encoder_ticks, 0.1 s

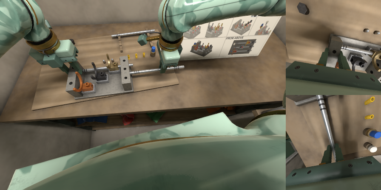R joints 110 45 -103 125 120 -97 25, 417 -166 894, 1 0 -100, 99 -11 1, 12. L joints 81 40 -63 111 131 -137 -69, 480 185 912, 0 0 -100, -11 -99 0, 30. Torso joints 242. Base. Camera 166 -15 1252, 39 -10 -91, -25 -97 0
3302,2557,879,3472,3410,946,2336,12,2967,2506,1333,3311,3539,485,1263,30,242,0,0,2048

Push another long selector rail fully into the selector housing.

3302,2536,881,3463,3411,949,2347,0,2967,2506,1333,3311,3539,486,1263,19,242,0,0,2048
